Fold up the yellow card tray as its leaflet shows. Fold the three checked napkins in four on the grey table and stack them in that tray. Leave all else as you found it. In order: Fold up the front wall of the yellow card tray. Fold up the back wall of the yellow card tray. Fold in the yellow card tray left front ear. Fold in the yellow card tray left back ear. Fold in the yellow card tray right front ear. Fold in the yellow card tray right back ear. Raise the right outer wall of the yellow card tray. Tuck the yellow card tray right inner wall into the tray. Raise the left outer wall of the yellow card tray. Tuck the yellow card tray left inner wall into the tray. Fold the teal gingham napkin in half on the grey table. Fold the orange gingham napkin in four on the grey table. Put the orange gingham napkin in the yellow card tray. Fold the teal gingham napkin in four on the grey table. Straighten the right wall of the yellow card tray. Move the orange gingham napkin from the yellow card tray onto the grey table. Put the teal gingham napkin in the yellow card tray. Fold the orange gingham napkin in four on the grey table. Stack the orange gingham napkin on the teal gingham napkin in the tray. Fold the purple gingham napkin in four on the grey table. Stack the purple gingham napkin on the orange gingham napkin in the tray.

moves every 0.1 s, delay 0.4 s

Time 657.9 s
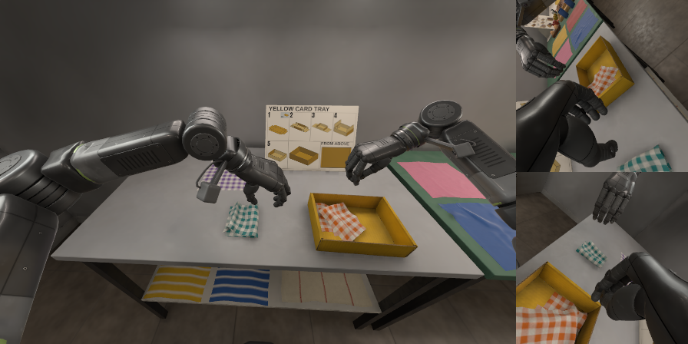C538 R564581339478598498402478495000t514559616i521548623m504550623r487548621l472551609e612564274 L499580320501598521400500504039t515480624i521426625m504426625r487426622l472423609e399549300 E502534

R518498496500500499500t498463509i499526503m499518503r500519501l500517500 L522504505500497500500
R523498495i501524503m500521503r501513499l500513500 L529505506499496500500
R527498495i502523504m499516502r500509499l501508499 L535505507499496500500
R529498494501500499500t500483501i500509501m501508500r500505499l501506499 L537506508499495499500
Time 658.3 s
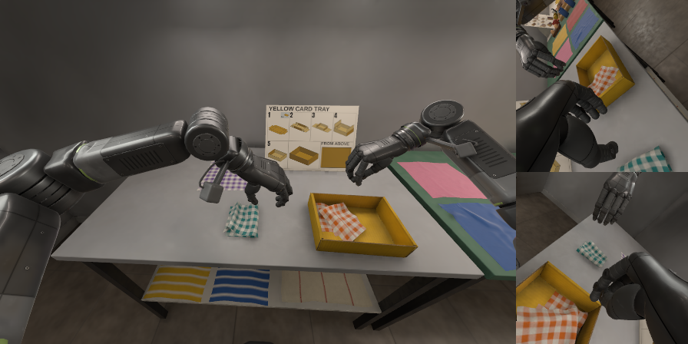C538 R566581339479598498402479495000t515559616i523548621m504551624r487554622l472556609e613564274 L500581320501598521400500503044t515482624i521423625m504423625r487422622l472421609e400549300 E502534

R530498494i499503501 L538506508499495499500
R529497494500500498500t501497500i498500501 L538506508500495499500e538498509
R529497494t501499500l500501500 L538506508500495500500e539496507
R529498495500500498500i499499500 L537507508499495500500e538498505
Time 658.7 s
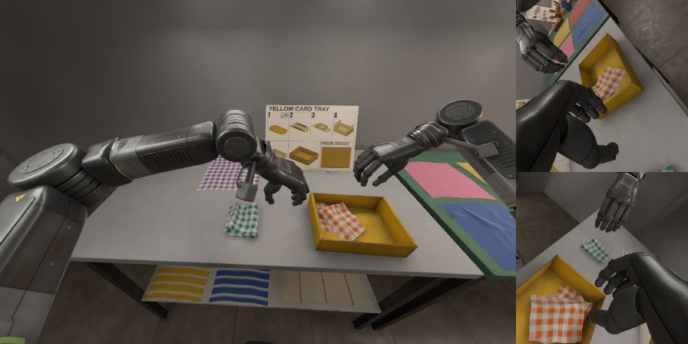C538 R575581338479598499402479495033t513524625i524573624m503571626r488571621l472572609e614564272 L512583323499598519400499498045t515483624i521423625m504423625r487422622l472420609e411548305 E502534

R528498495 L537508508499494499500
R525498495 L536510508499494499500
R520497495500500499500t501501499i499499500m500500499 L535511508499494499500
R514498496 L535513508499494499500
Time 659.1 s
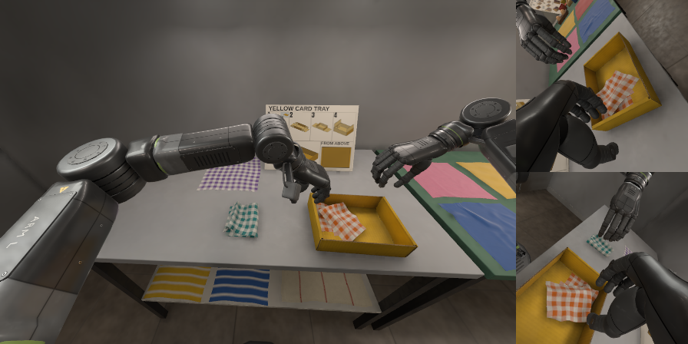C538 R588580335481598499402481495039t514520625i522574625m504573626r487574621l473575609e616562269 L528586327498598518400500490046t515483624i521423625m504423625r487422622l472420609e426548308 E502534

R507498498t501501500 L535514508499494499500
L535514508499494499500
L535515508499493499500
L533517508499494499500e541507491
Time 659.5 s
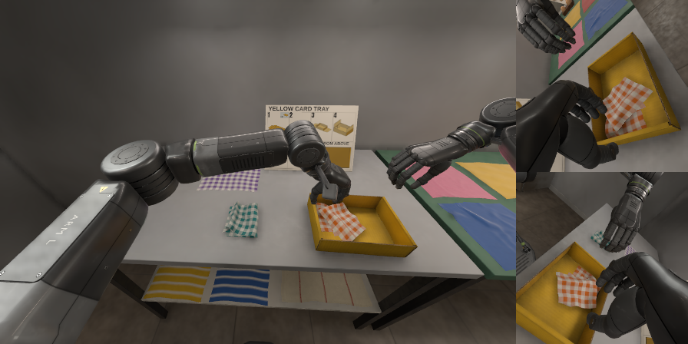C538 R597580334482598499402482495038t514520624i521573625m504573625r487574621l473576609e616561269 L542591330497599515402500482046t515483624i521423625m504423625r487422622l472420609e441549309 E502534

L528523506499495499500
L520528505500496499500
L511532502
L503532500
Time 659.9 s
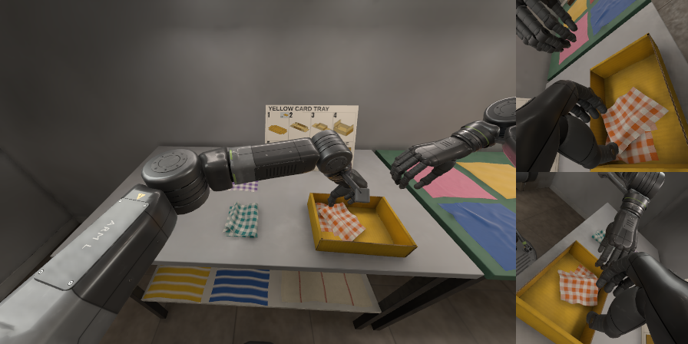C538 R599580334482598499402482495037t515521625i521573625m504573625r487574621l473576609e616560269 L555596333496599513403500475046t515483624i521423625m504423625r487422622l472420609e456552307 E502534

L499527499500500500500
L498520499
R499499498 L499510499
hold
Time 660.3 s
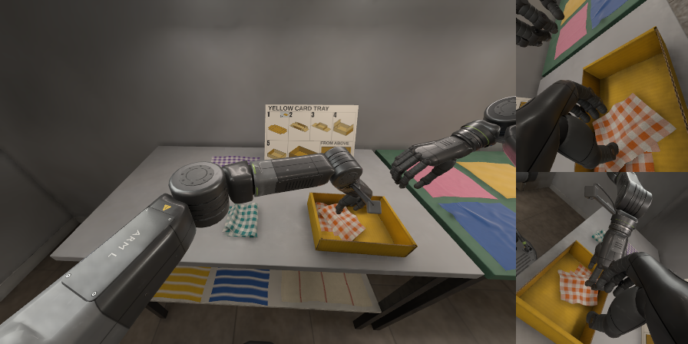C538 R598580334482598499402482495037t515521625i521573625m504573625r487574621l473576609e616560269 L564609335496599512405500469046t515483624i521423625m504423625r487422622l472420609e466558304 E502534

hold
hold
L499501499500500499500
L499505499
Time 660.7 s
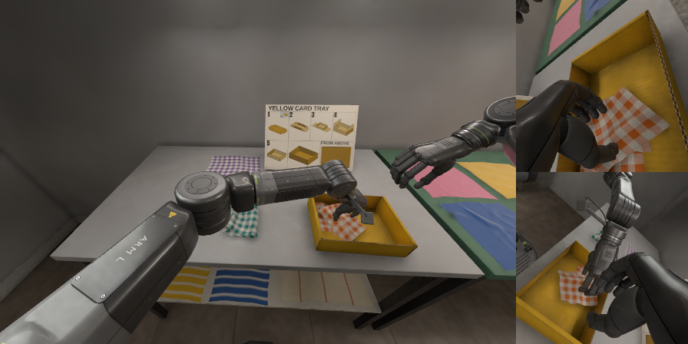C538 R598580334482598499402482495037t515521625i521573625m504573625r487574621l473576609e616560269 L564616335496599512405500469046t515483624i521423625m504423625r487422622l472420609e467563303 E502534

L499510499500500499500
L500511499501500499500
L500511500501500498500
L499510499
L499509499
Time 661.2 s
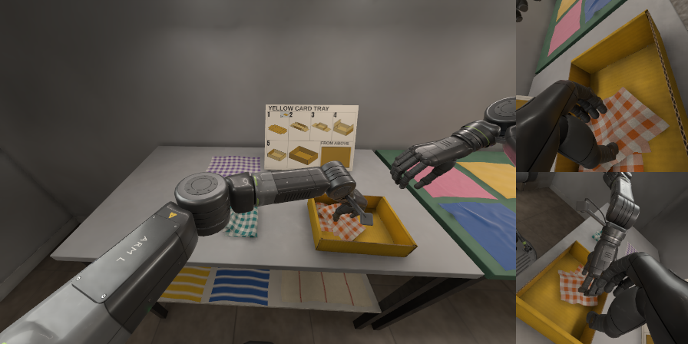C538 R599580334482598499402482495037t515521625i521573625m504573625r487574621l473576609e616560268 L565617335497599512405500469046t515483624i521423625m504423625r487422622l472420609e467564303 E502534

L499505499
L499502500
hold
hold
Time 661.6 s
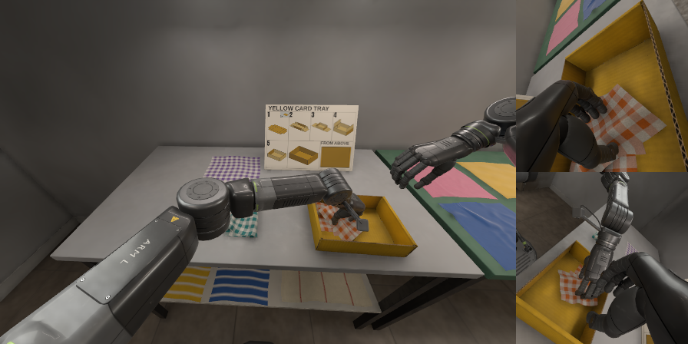C538 R599580334482598499402482495037t515521625i521573625m504573625r487574621l473576609e616560268 L565622336498599512405502469046t515483624i521423625m504423625r487422622l472420609e467567303 E502534

hold
hold
hold
Lt500495500i500504500m500505500r500506500l500505500
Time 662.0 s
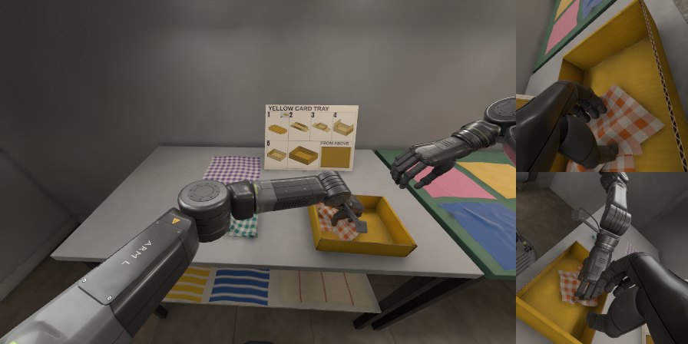C538 R599580334482598499402482495037t515521625i521573625m504573625r487574621l473576609e616560269 L565623336498599512405502469046t515484624i521423625m504423625r487422622l472420609e467568303 E502534

hold
Li500504500m500505500r500506500l500505500
L499501499t500495500i500504500m500505500r500506500l500505500
Li500504500m500505500r500506500l500505500
Li500504500m500505500r500506500l500505500
L499500499t501495500i500504500m500505500r500506500l500505500
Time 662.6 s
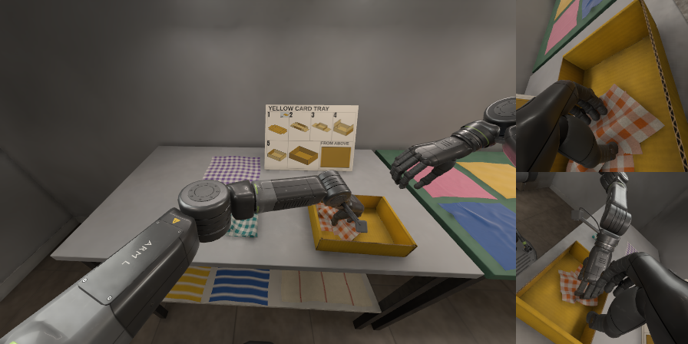C538 R599580334482598499402482495037t515521625i521573625m504573625r487574621l473576609e616560269 L565623336498599512405502469041t515482624i521426625m504427625r487427622l472425609e467568303 E502534

Lt501495500i500504500m500505500r500506500l500505500
Lt501495500i500505500m500505500r500506500l500505500
Lt501494500i500505500m500505500r500506500l500505500
L499501498t501494500i500505500m500505500r500506499l501506500
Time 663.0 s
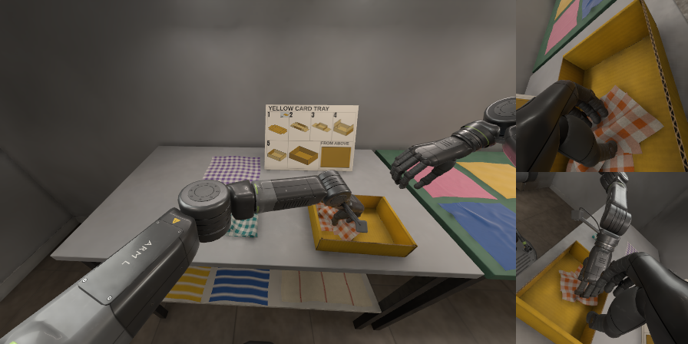C538 R599580334482598499402482495037t515521625i521573625m504573625r487574621l473576609e616560269 L565623336498599512405502469034t514480624i521430625m504433625r487434622l472431609e467568303 E502534

Lt501494500i500505500m500505500r500506499l501505500
Lt501493500i500505500m500505500r500506500l500505500
Lt501493500i500506500m500505500r500505500l500505500
Lt501492500i500506500m500505500r500505500l500505500
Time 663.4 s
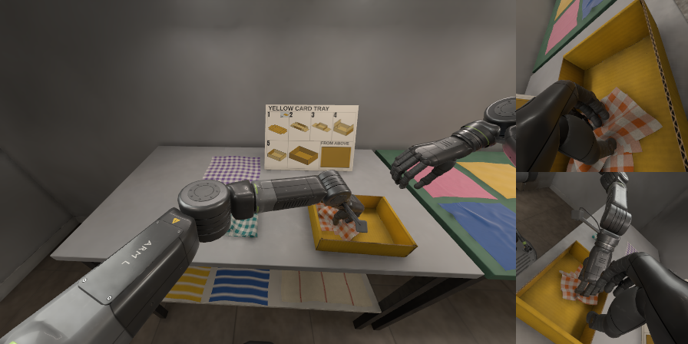C538 R599580334482598499402482495037t515521625i521573625m504573625r487574621l473576609e616560269 L565623336498599512405502469026t514477625i521434625m504439625r487441622l472436609e467568303 E502534

Lt501492500i500507500m500506500r500505500l500506500
L498501499t501492499i500508499m500506499l500505500
L498501499t501491499i500508499m500506499l500505500
Lt501494499i500508498
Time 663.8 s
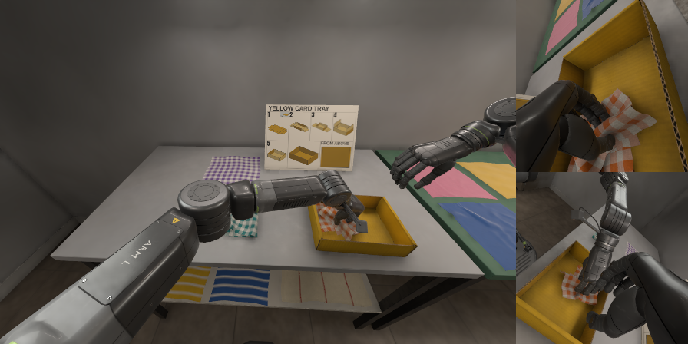C538 R599580334482598499402482495037t515521625i521573625m504573625r487574621l473576609e616560269 L565623336499599512405502469015t514472625i521439626m504445626r487448622l472443609e467568303 E502534

Lt501496499i500508498
Lt501488497i500506498
Lt503473491i499513495m501507497
Lt505461482i498519491m501510494
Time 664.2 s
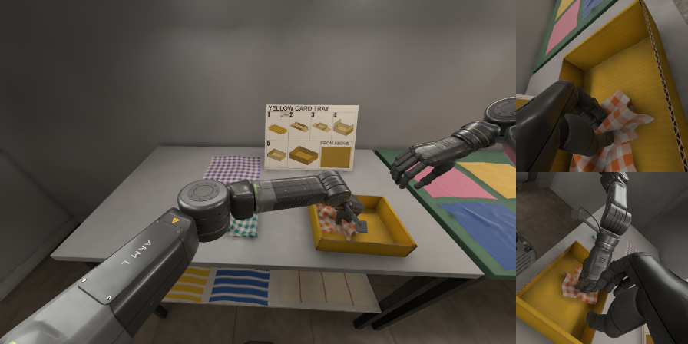C538 R599580334482598499402482495037t515521625i521573625m504573625r487574621l473576609e616560269 L565623336499599512405503469004t514467626i521445626m504450626r487453622l472450610e467568303 E502534

Lt506458478i497522489m502512493
Lt506458478
L499500499
hold
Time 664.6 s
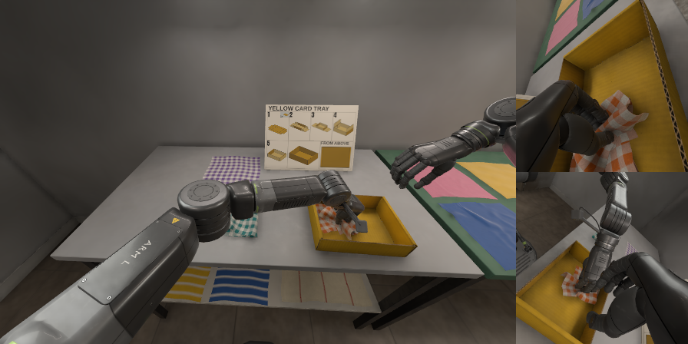C538 R599580334482598499402482495037t515521625i521573625m504573625r487574621l473576609e616560269 L565623336499599512405503469002t514466625i522448626m503451626r487453622l472451609e467568303 E502534

L499501499
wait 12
R499500499500502501500 L498498498
R500501499501504502500e504501494 L498494498
R500503499501506505500 L498488498
R500504498501508507500 L499482497500500501500
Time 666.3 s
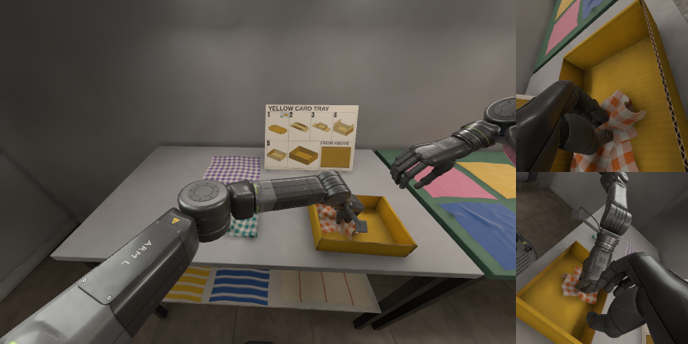C538 R599580334482598499402482495037t515521625i521573625m504573625r487574621l473576609e616560269 L565623336499599512405503469001t514465625i521448626m502450626r487453622l472451609e467568303 E502534

R500506498500509508500 L498480497
R500505498501510507500 L499480497
R499505498501510507500 L498480497500500501500
R500505498501509507500 L498480497
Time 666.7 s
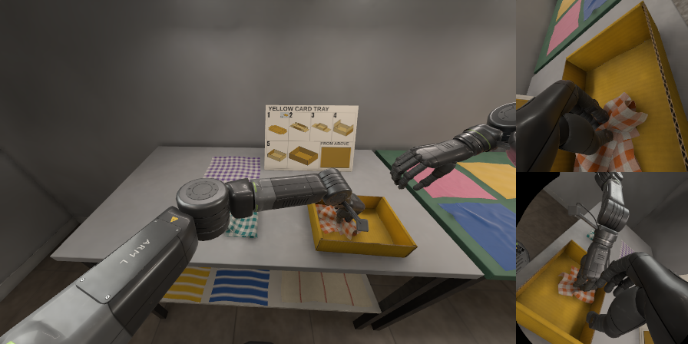C538 R599581334478597501403478501037t515521625i521573625m504573625r487574621l473576609e618561266 L565621335498599512405502469000t514464625i521448626m502450626r487453622l472451609e466567303 E502534

R500504498500507506500 L498484497
R499503499500505505500 L498489499
R499500499 L498494499499500500500
L499497499
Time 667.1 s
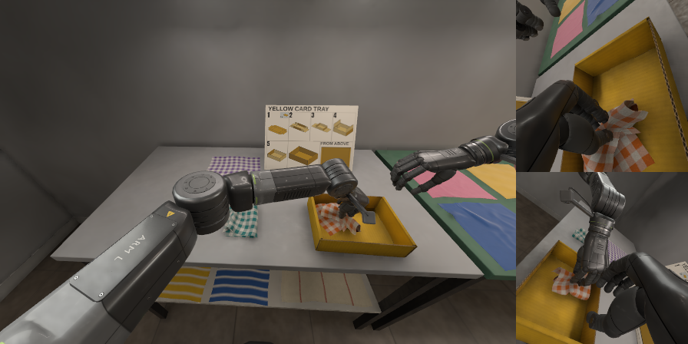C538 R599584334468595506406468514037t515521625i521573625m504573625r487574621l473576609e621564260 L564613335497599512405501469000t514464625i521448626m502450626r487453622l472451609e466563304 E502534

hold
hold
hold
hold
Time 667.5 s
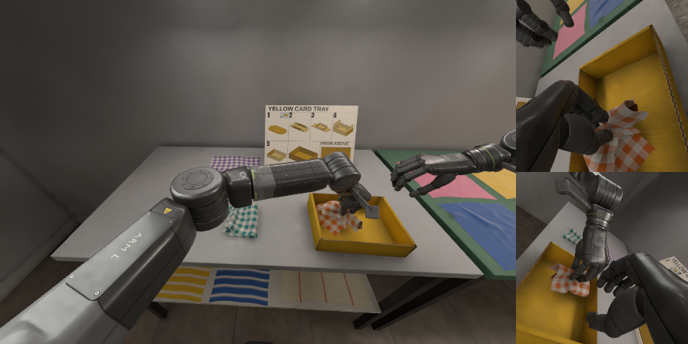C538 R599585334463593507409463519037t515521625i521573625m504573625r487574621l473576609e622566257 L564610335497599512405500469000t514464625i521448626m502450626r487453622l472451609e466561304 E502534

L498493499
L498486499500501500500
L498477498501502500500
L497472498501503500500e500484500
L496467498500503500500e500481500
L494465498500503500500e498476500
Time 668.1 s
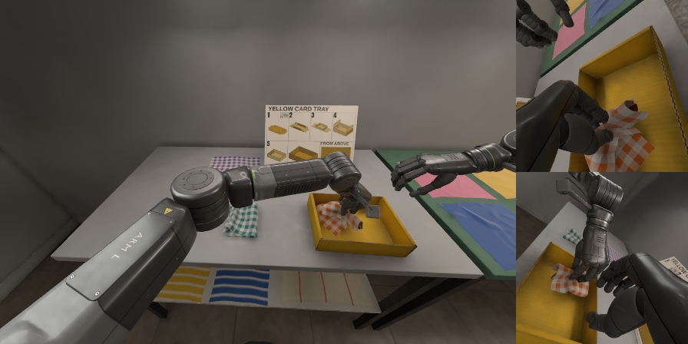C538 R599585334463593507409463519037t515521625i521573625m504573625r487574621l473576609e622566257 L564609334497599511405500470000t514464625i521448626m502450626r487453622l472451609e466560304 E502534

L490465498500503500500e494474501
L486466498500504500500e491477502
L480471499499503500500e484482503
Re501497499 L476474499500503500500e480480502
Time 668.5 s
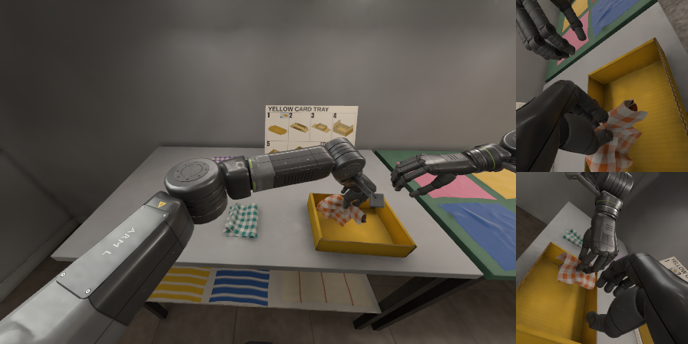C538 R599585334463593508409463519037t515521625i521573625m504573625r487574621l473576609e622566257 L564599334497599512404500473000t514464625i521448626m502450626r487453622l472451609e465555305 E502534

L472477500500503500500e476481503
L470478500500504500500
L470480500
L470480500500503500500
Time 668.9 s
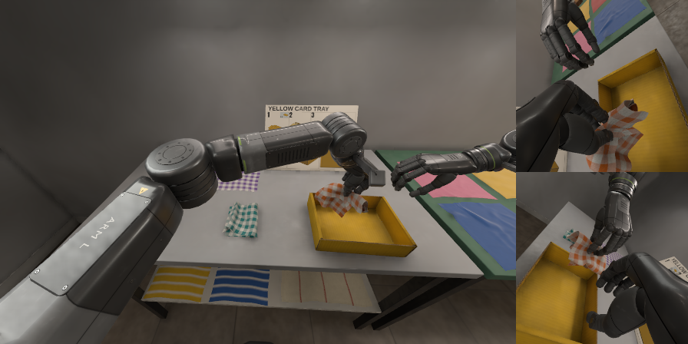C538 R599585334463593507409463519037t515521625i521573625m504573625r487574621l473576609e622566257 L559586334497599512403500477000t514464625i521448626m502450626r487453622l472451609e460545305 E502534

L469481500500503500500
L468482500499504500500
L467485500e474495500
L466488501499503500500e473495499
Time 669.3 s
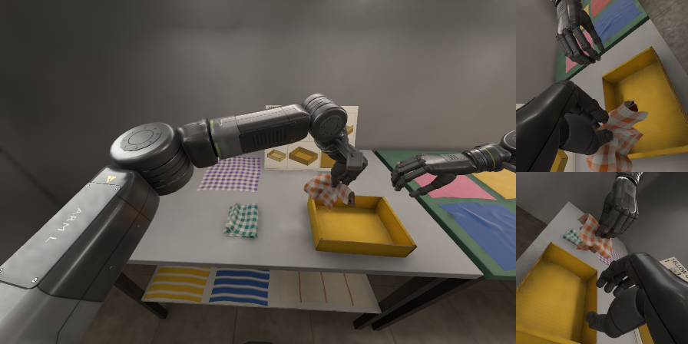C538 R599585334463593508409463519037t515521625i521573625m504573625r487574621l473576609e623565257 L548578334498599512402500482000t514464625i521448626m502450626r487453622l472451609e449540307 E502534

L465493501e472499499
L465496501499502500500e472505499
L464497501499502501500e473511499
L464497502499503500500
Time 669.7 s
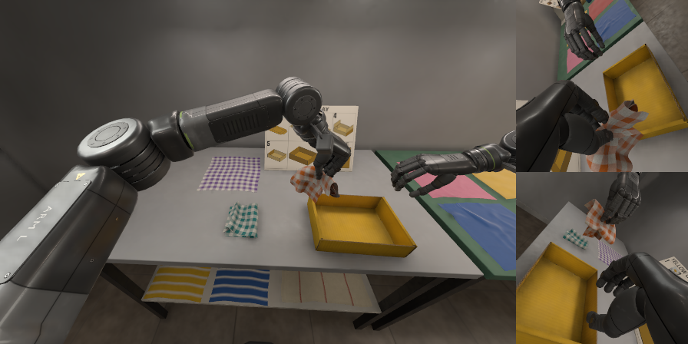C538 R599585334463593507409463519037t515521625i521573625m504573625r487574621l473576609e623565257 L536571335499599512401501486000t514464625i521448626m502450626r487453622l472451609e438538308 E502534

L464498501
L464499501499502500500
L464498501499502500500
L465498501499502500500
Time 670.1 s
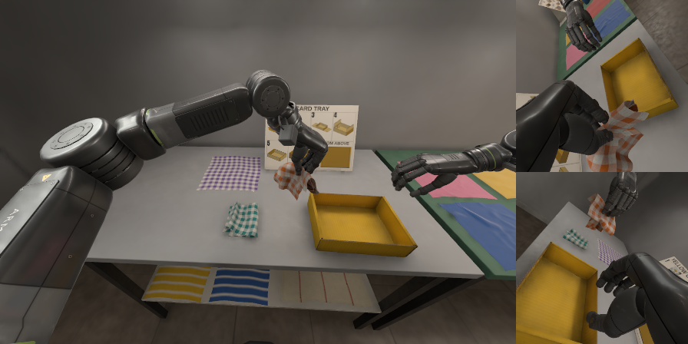C538 R599585334463593507409463519037t515521625i521573625m504573625r487574621l473576609e623565256 L522569336499599511401500489000t514464625i521448626m502450626r487453622l472451609e426539307 E502534

L467498501499502501500
L469497501499502500500e480501493
L475498501
L481499501499501500500
